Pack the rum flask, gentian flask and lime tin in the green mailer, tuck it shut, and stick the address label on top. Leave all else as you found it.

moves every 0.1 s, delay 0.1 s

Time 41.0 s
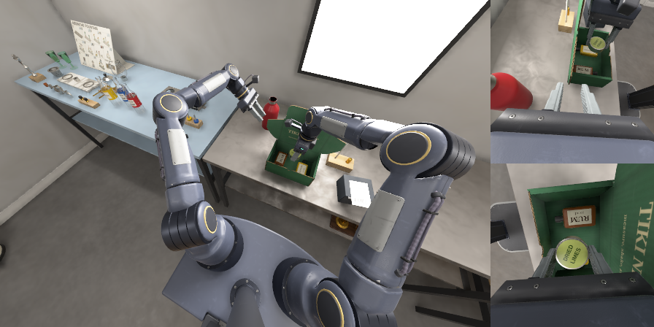C557 R557653361491599504542500591056e578557291 L521633399566568469461496408031e442583350 E525557

L504503498
hold
L500499499500500500500
hold
hold
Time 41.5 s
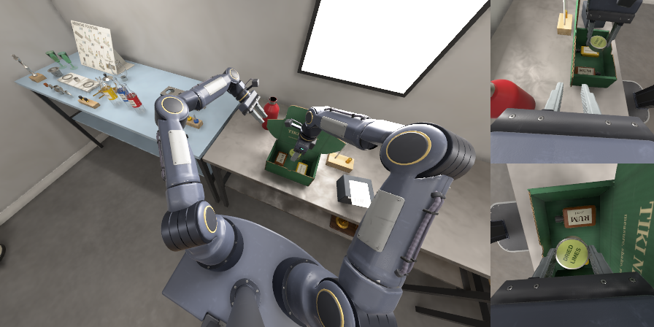C557 R557653361491599504542500591056e578557291 L522635399568567469458500409031e442586351 E525557

hold
hold
R501499498 L501499498
R502499498 L502499497
hold
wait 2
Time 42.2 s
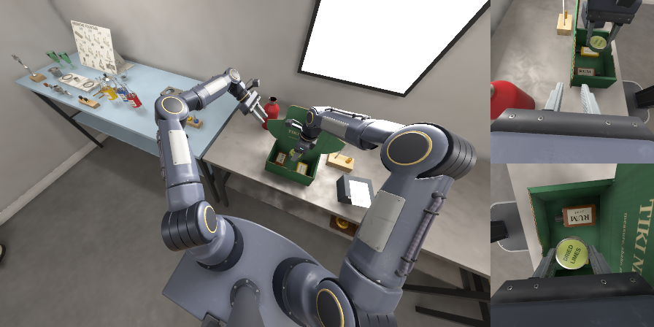C557 R558653361491599504542500591056e578557291 L523635399568567469458500409031e442586351 E525557

R501511499
R501525499
R500538499
R500541499501499500500
R500539498
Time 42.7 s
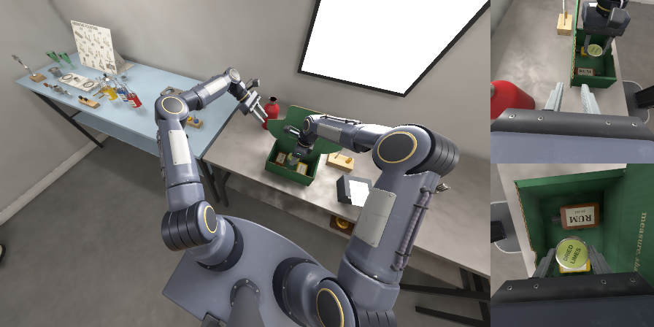C557 R558665361491600504541500591056e578561294 L523635399568567469458500409031e442586351 E525557

R501529498
R500522499
R500518499500500500510
R501510499
R501503499
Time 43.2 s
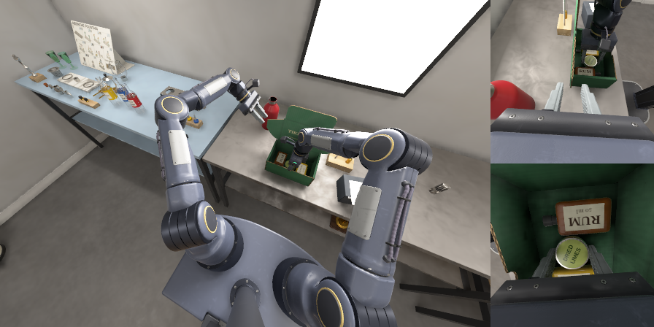C557 R557679361491599504541500591056e578569300 L523635399568567469458500409031e442586351 E525557

hold
hold
hold
R500486498501501501500 L497495500
R500471498 L493492502
R501460498 L494493501
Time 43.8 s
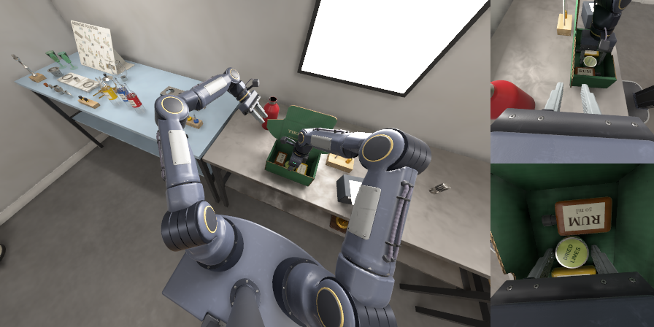C557 R558677361490599504541500591066e578568299 L522635399568567469458500409031e442586350 E525557

R501456498500500500497 L499498499
R501454497 L505503497
R502454495 L508506495
R506451487502500500500 L506505495
R511451478503500500492
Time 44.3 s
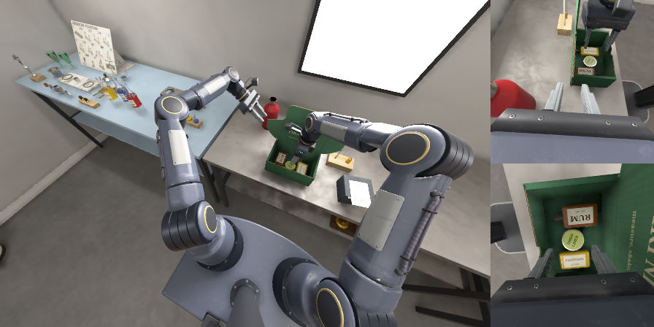C557 R558655360490599505542499591063e579557291 L522634399568567469458500409031e442586351 E525557

R518454471504500500500
R525460471504500500492
R533465479504500502500
R538469492503499504492
R545473506502500506500
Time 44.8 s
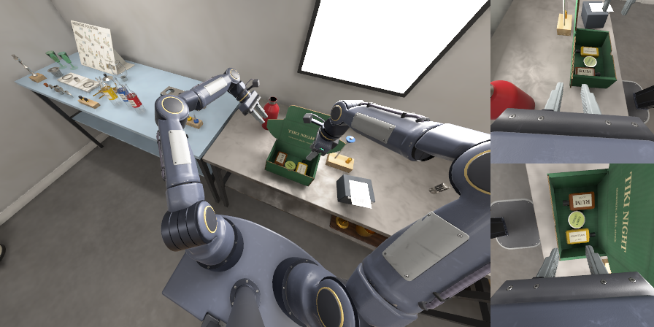C557 R568633349489599512542493591047e585543270 L523635399568567469458500409031e442586351 E525557

R549476515501500508492
R554480518501500510500
R554484518501500510500
R548491516501500509500
R539498514501500508500
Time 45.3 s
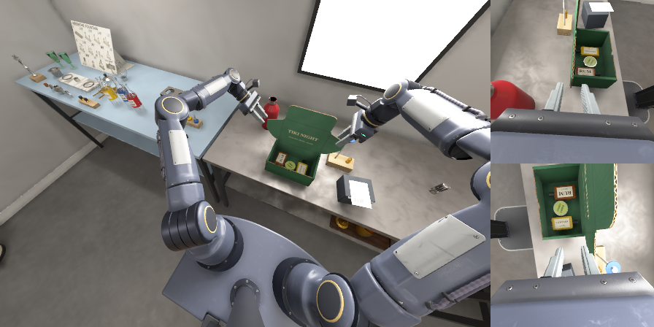C557 R594621355475596515542497591031e597549270 L523635399568567469458500409031e442586351 E525557

R524507511501500506500
R510512507501500504500 L500499499
R502509503501500502500
hold
hold
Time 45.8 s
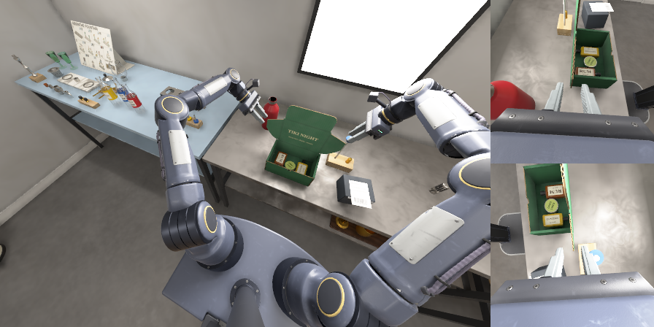C557 R605624361465592516542500591031e603559277 L523635399568567469458500409031e441586351 E525557

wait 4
L499499499
hold
hold
hold
R496506501 L505504497500499500500
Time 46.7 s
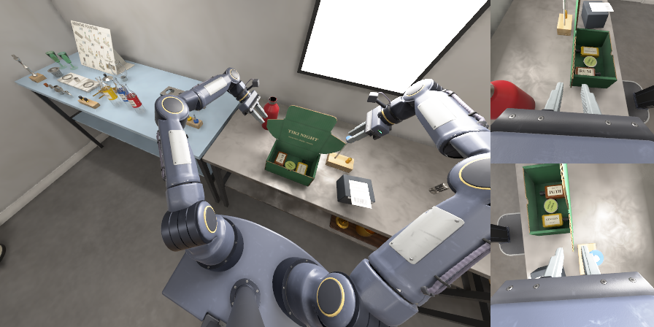C557 R605624361466593516542500591031e603559277 L523635399568567469458500409031e442586351 E525557

R493513503 L511510494
R491518503 L514513492
R492518503 L515513492
R493517502 L513512493
R494514501 L511510493
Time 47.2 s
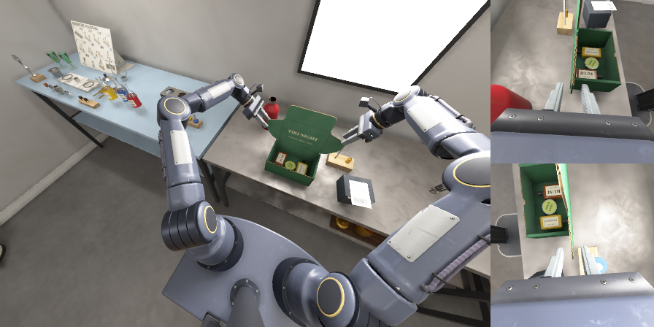C557 R602631363465593516542500591031e603561278 L528640397568567469459500409031e443587352 E525557

R496508500 L506506496
L502501498
hold
R500499498500500499493 L500499498500500500493
hold
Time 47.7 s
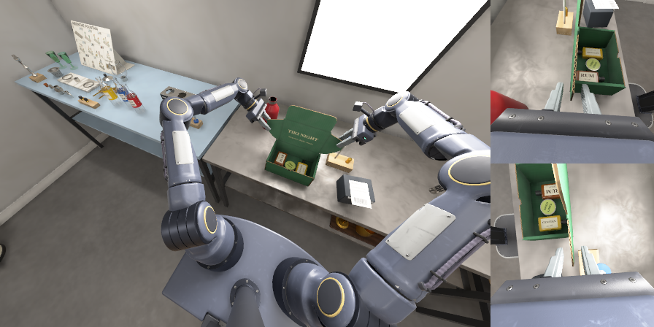C557 R600635363466593516542500591031e603562279 L531643395568567469459500409031e444588352 E525557

R500499499500500500500 L500499499
hold
R500499499500500500493
L500499499500500500493
R500499499500500500493
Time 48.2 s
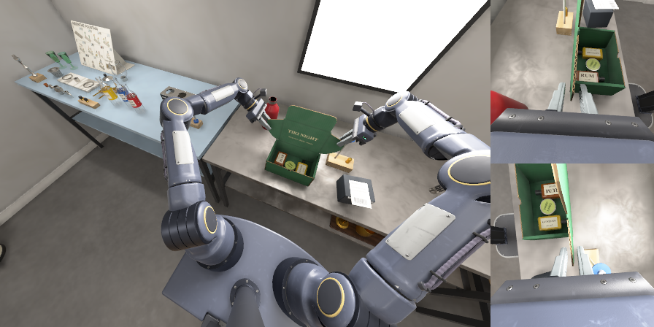C557 R600635363466593516542500591017e603562279 L531643395568567469459500409017e444589352 E525557

L499499499500500500493
R500500499500500500497
L500499499501500500497
R500499498500500500497 L500499498
L500499498500500500497
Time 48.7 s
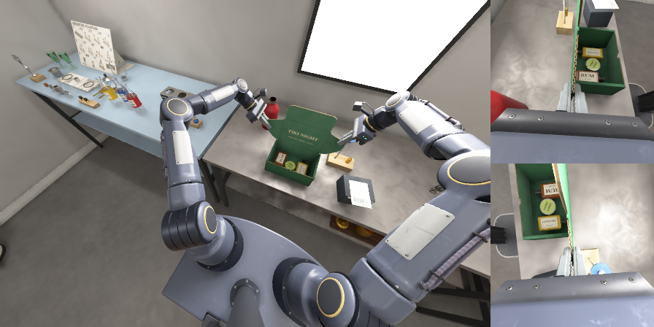C557 R601635363466593515542500591003e603562280 L531643395568567470459500409004e444588352 E525557

hold
R500499499
hold
R500499499500500500504
L500499499500500500504
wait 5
R498499495501507500500 L498499495501494500500
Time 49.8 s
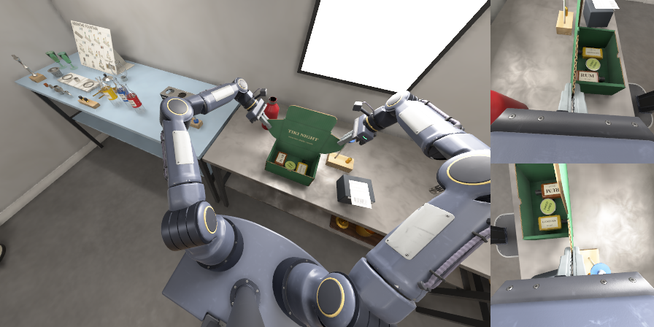C557 R601635363466593515542500591002e603562280 L531643395568567469459500409002e444588352 E525557

R496499491502514500500 L497499491502487499500
R493499487503523499500 L496499486503478499500
R491499486504529499500 L496500484503472498500
R490500487503528500500 L498500484502472498500
R491500490503523500500e484480486 L499500486501476498500
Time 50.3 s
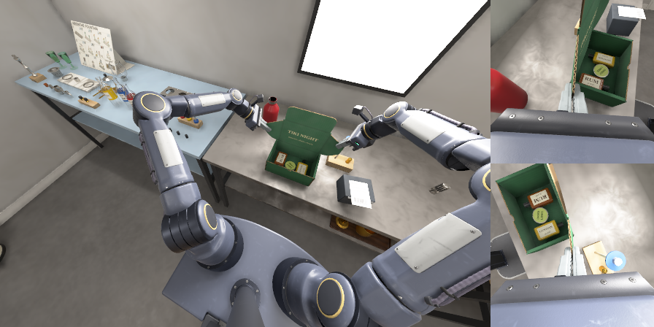C557 R598635359475592530571496571002e601552270 L529643390575566497492504400002e432579345 E525557

R491500492502521501500e483483490 L501501488501479498500
R491500492502521501500 L501501489502480498500
R490500493503521501500 L502501488502480498500
R490501494503520501500 L503501488501480498500
R490501494503520501500 L504501489501480498500
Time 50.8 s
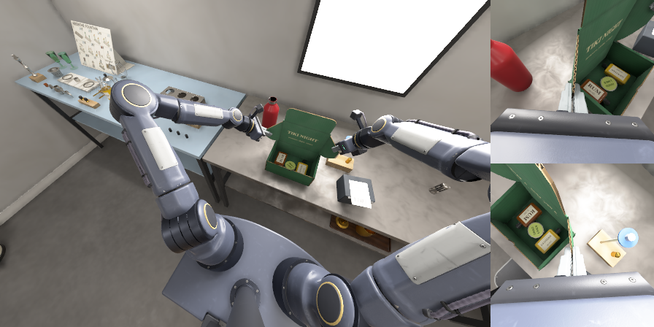C557 R593635355490590543594494534002e590541263 L530644384572562531535506406002e431563335 E525557

R489501494503521501500 L505501488501479498500
R486502495503527502500 L508501487501473496500
R483503496504532503500 L510502486501468495500
R482503497505532503500 L511502487502468495500
R484503499504529503500 L510502489501471495500e546502509
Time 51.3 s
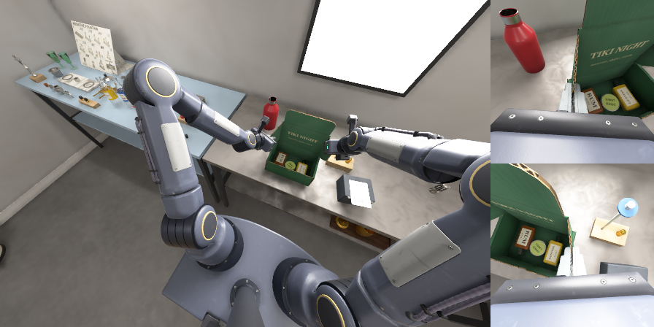C557 R587636353509587549599496490002e575536264 L533645379555557562573504431002e449551332 E525557

R487502500503524503500 L509501492501476495500
R490502500503518502500 L507501494502482496500
R492504496506512500500 L504503494505489496500
R493507493510507497500 L501506493509493494500
R493512489514503494500 L499509492514497493500
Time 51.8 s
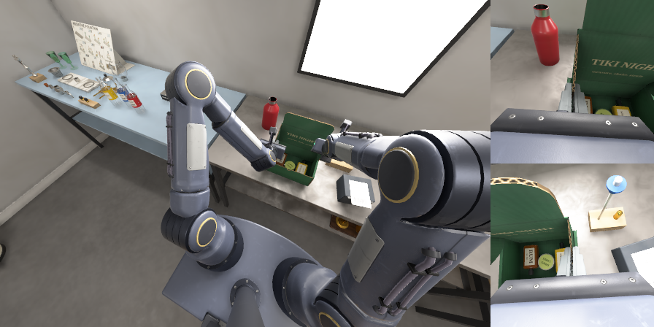C557 R581638352525582552590501456002e551535268 L536646375535549580592500460002e468554336 E525557

R493515487517501492500 L498511492517499492500
R494515487516500492500 L498511493517500493500
R496512490513500494516 L499509494513500494500
R498507494507499497500 L500504496508500497500
L500501498
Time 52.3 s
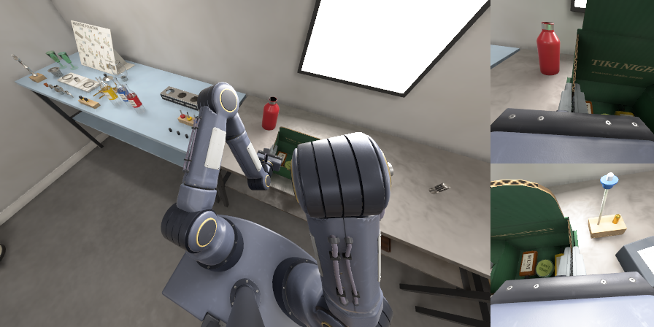C557 R579644347534561571589502455002e527543273 L535652372538522590592498462002e481572347 E525557

R500501499500500500500
hold
hold
R499498497
R495490488
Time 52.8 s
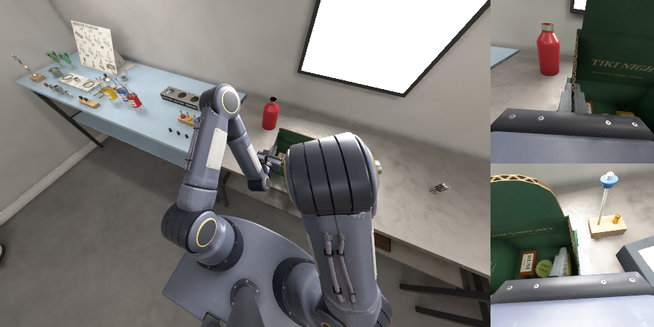C557 R578645347534561571589502455018e526545274 L535652372538521590592498462002e482574347 E525557

R492481478499499500505
R495474474496498503500
R502471476492498507509
R513470483490499512500
R523470490490500515513 L501499499
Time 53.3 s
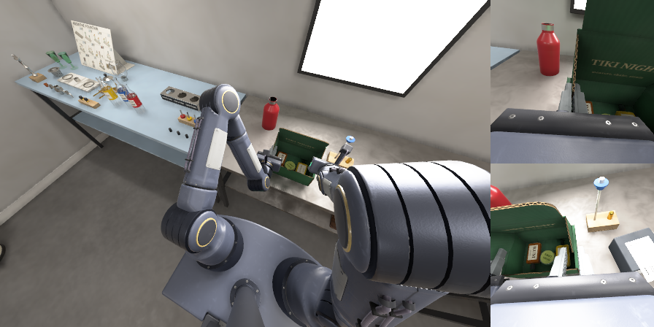C557 R577633337528569567590505457023e533534258 L535652372538521590592498461002e482574347 E525557

R529472497489501515500
R530471502488500514504
R528469506487498510500
R525468509486494505505
R515470513485488496500
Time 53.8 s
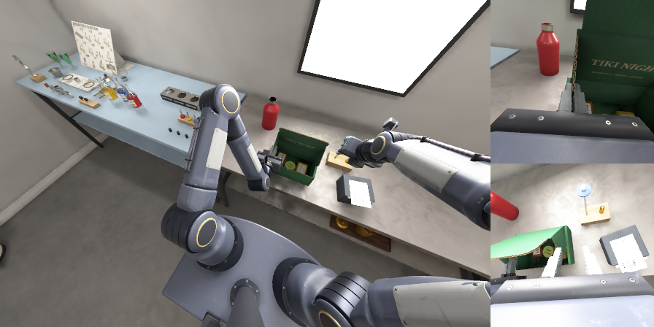C557 R592618338510586551588516456040e569528242 L535652372538521590592498462002e481574347 E525557

R504476515485482488504
R495480515486478482500
R491485514487476480503e481503525
R486488514487475480500
R483491514487474482504
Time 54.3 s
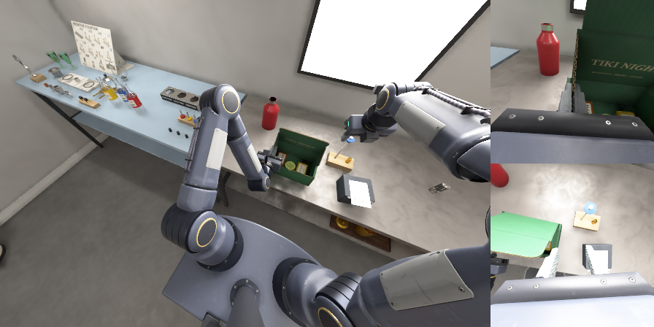C557 R591606346521593531598480495047e564530254 L535652372538521590592498462002e482574347 E525557

R481494515486473484500
R480496515485473486500
R478500516485471490500
R477503517484470494500
R478507518484470500500
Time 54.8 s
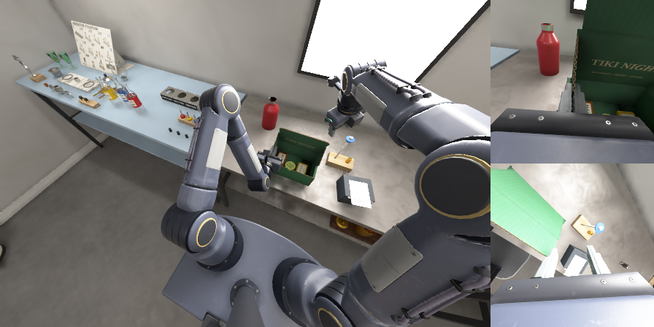C557 R582605354529594520583465545051e559533264 L535652372538521590592499461002e482574347 E525557

R477511519485471506503
R476516519486471511500
R476519517488474514500
R478518514491478513500
R481516510493484510500
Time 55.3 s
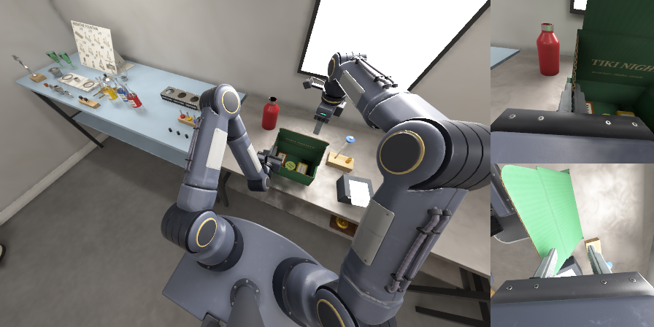C557 R569613364507600505552492585054e563544281 L535652371538521590592498462002e482574347 E525557

R488509505497491506500
hold
hold
hold
R497505490499500499500
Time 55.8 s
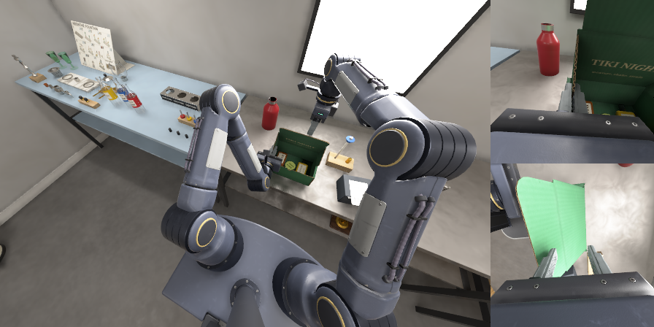C557 R565616366499600501542499591054e565549288 L535652372538521590592498462002e482574347 E525557

R494511482
R493514480
R495515484
R496518488
R496521490
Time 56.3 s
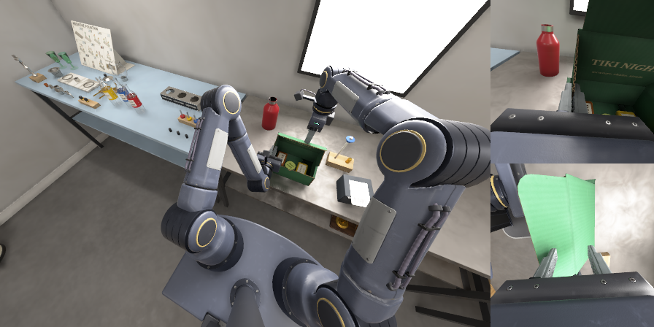C557 R563622360500600500542500591054e565545283 L535652371538520590592499461002e482574347 E525557

R498523493
R500523497500500500494e496504506
R502522501e497507509
R503520503500499499493
R504518505
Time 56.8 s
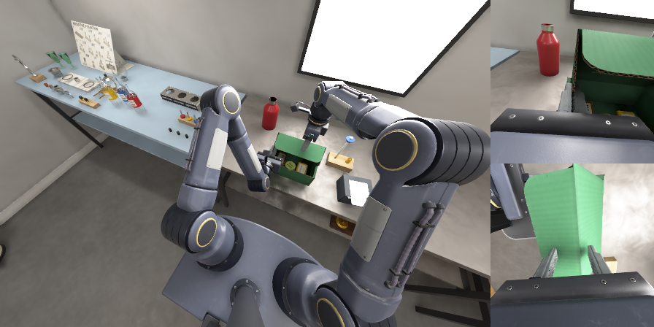C557 R562633359500600500541500591048e564547285 L535652372538521590592499462002e482574347 E525557

R504516505501500499493
R504514505502501499500
R504513504504501498493
R503510504507500497500
R502507501508500496493
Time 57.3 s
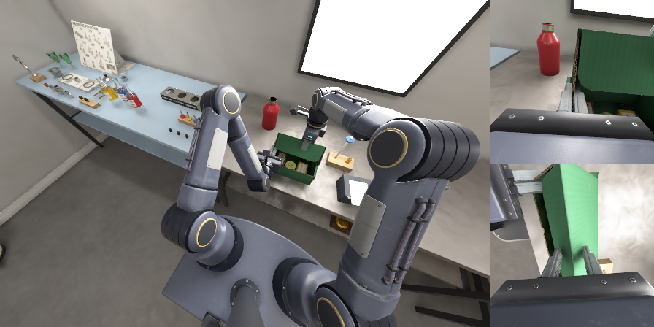C557 R564637362502600505541495591036e564548287 L535652372538521590592499462002e482574347 E525557

R502505501507500497500
R501504499504500498500
R501504499
R501504499500501500507
R500503497496501502500
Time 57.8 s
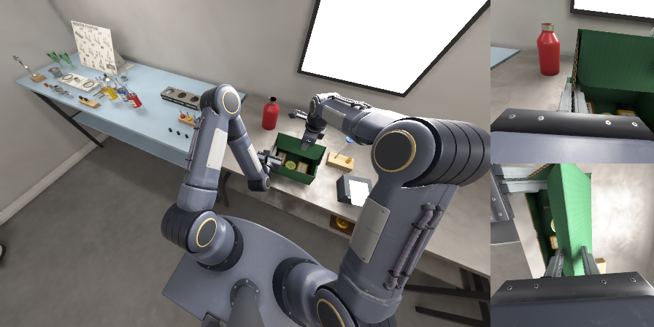C557 R564637363507599514540485590031e562545284 L535652372538521590592499462002e482574347 E525557

R499502496492500503500 L500498499501500499512
R499502496493500503500
hold
hold
L499500496
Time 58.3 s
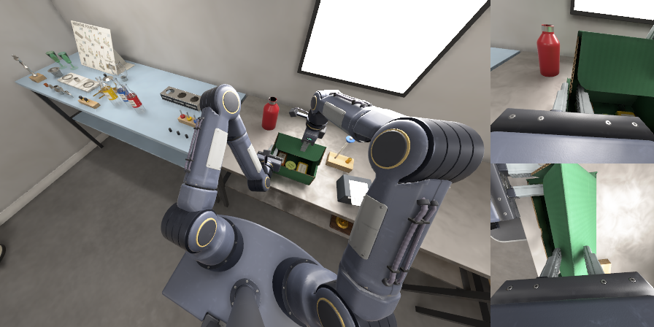C557 R564638362503600507541493591039e564547286 L535652372538520590592498462014e482574347 E525557

L495497486
R500502498 L490495475499501501500
R500503497502501499500 L486494469499501504500e501496498
R499506494506501497500 L484495472498500509495e500491496
R497509491510500495500 L486498486496500515500
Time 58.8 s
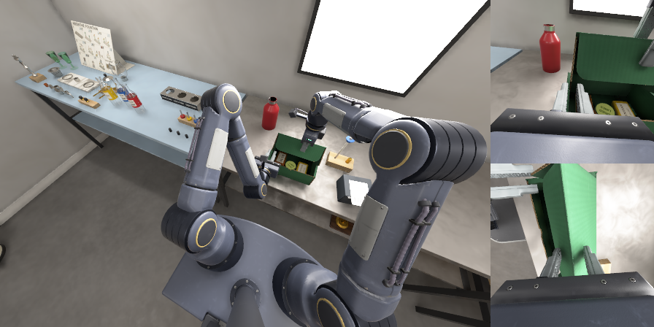C557 R564638361504600509541490591039e563547285 L530650362538523590592501461014e483573347 E525557

R496512488514500493500 L488501500493501520495
R495515487517500492500 L489503511492503522500
R495516487519500491500 L490501515491505522500
R495517489519500491500 L490497515491508520500
R496518490519500492503 L489493513491510518497
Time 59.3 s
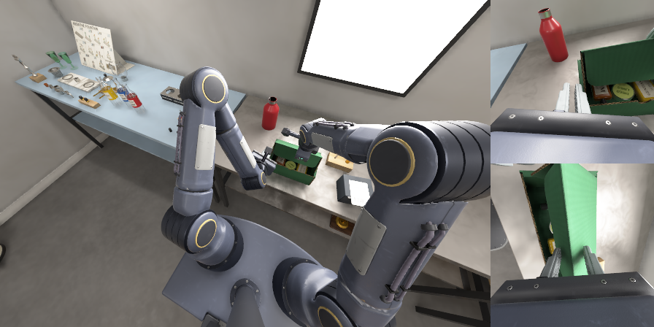C557 R561645356517591537537459583039e554540277 L524651365530546583584528454009e475558339 E525557

R496518491517500493500 L488490510491512515500
R497515492514500494506 L488486508492514513500
R498512494510500495500 L488480509494515511500
R499509495506500497507 L487476511496515510497
R498507495493501503500 L488475511498512508500
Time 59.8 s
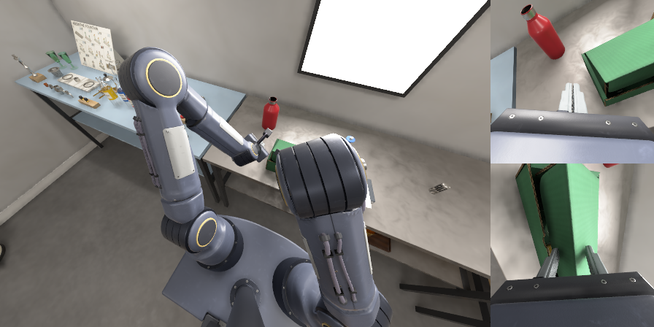C557 R560653352527577558531436570053e523546275 L518643371534564569562540432000e458542322 E525557

R498504495480501509508 L490479510499509506500
R500500495475500511500e597481511 L497487506
R499497493476500511508
R496500492478500511500 L499499498
R495503492480499510500
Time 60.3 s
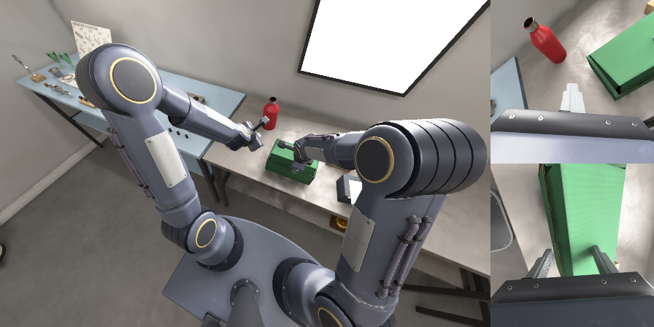C557 R558655350514595529540468586070e551541279 L515636375537567564552543426000e451536310 E525557

R496508491485499507500
R496513491492500504500
R497514492497500502500
R498512494
R499510496
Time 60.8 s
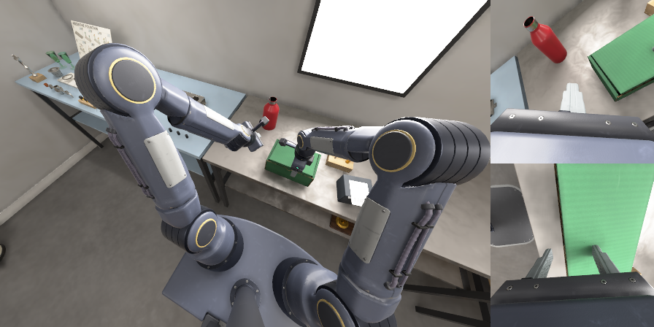C557 R557659346506599512541487590070e562546284 L514636375537567564552543426000e451536310 E525557

R500508498499500500500
R500505499
R500503499
hold
hold
hold
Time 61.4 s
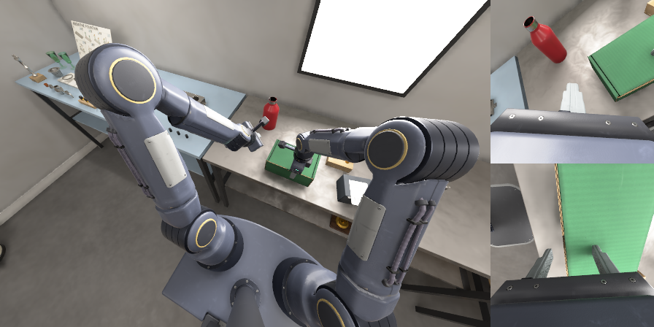C557 R557662346506599511541487590070e562547286 L514636375537567564552543426000e451536310 E525557

R500489499
R500477498500500501500
R501474496504499500500
R503480491508498497500
R505488487512498497500
